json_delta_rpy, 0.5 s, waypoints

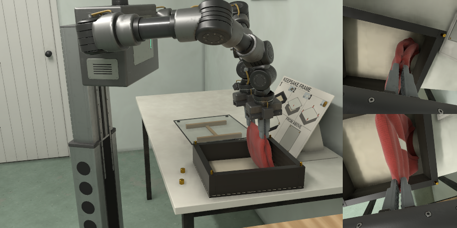R 587 -77 183, 4 11 -99, 91 40 8, 6. L 533 47 183, 11 -5 -99, 92 39 8, 6. Base. Camera 624 -1317 639, -27 92 -29, 96 27 -4

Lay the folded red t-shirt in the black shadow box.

{"right": {"position": {"x": -97.3, "y": -43.0, "z": -97.8}, "rotation": {"roll": 2.4, "pitch": -4.5, "yaw": -0.3}}, "left": {"position": {"x": -98.2, "y": -41.7, "z": -97.0}, "rotation": {"roll": 1.9, "pitch": -4.8, "yaw": 0.1}, "grip": 0.04}, "base": {"forward": 0.2, "left": 0.0, "turn_left": 0.0}}
